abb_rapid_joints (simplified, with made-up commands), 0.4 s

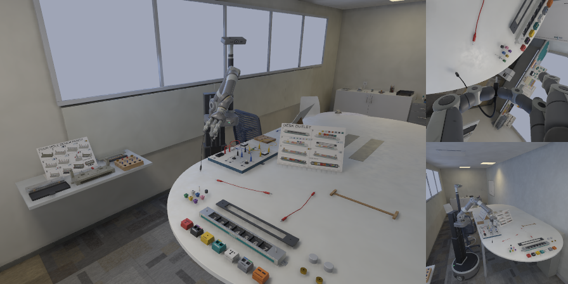R joints -23 38 -43 87 -7 29 12, 801 -191 267, 52 -46 -72, 71 -24 67, 4, tips 0 -16 158, 30 94 177, 0 11 161, -30 94 176. Torso joints 972. Base. Camera 2302 -458 798, -92 17 -35, 19 98 -2
MoveAbsJ [-23.1,37.9,-42.9,87.3,-6.9,29.0,12.3], v10, fine, tool0;
g_MoveTo 3.8;
Set_thumb [0.0,-16.5,158.4];
Set_index [30.3,94.0,176.6];
Set_middle [0.0,10.6,161.0];
Set_ring [-30.3,94.3,176.2];
Set_torso [972.4];
Set_base [0.0,0.0,0.0];

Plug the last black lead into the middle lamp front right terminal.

MoveAbsJ [-21.4,33.0,-38.8,86.9,-18.4,36.6,-10.3], v100, fine, tool0;
g_MoveTo 0.0;
Set_thumb [0.0,-2.0,148.8];
Set_index [30.3,93.6,176.6];
Set_middle [0.0,-14.4,143.0];
Set_ring [-30.3,94.2,176.3];
